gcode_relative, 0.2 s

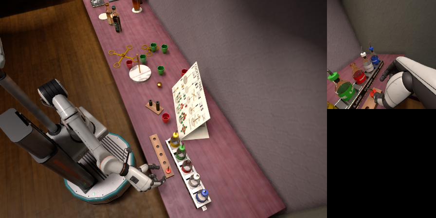R 162 -617 102, 71 -22 -67, -30 -96 1, 25, tips 21 35 176, 21 99 178, 9 61 105, -14 57 94, -30 56 85. Base. Camera -49 -840 1235, 40 35 -85, 65 -76 -1

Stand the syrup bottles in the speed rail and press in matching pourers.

G91 G1 X-0.7 Y0.1 Z-2.0 A0.0 B0.0 C0.0 S24.8
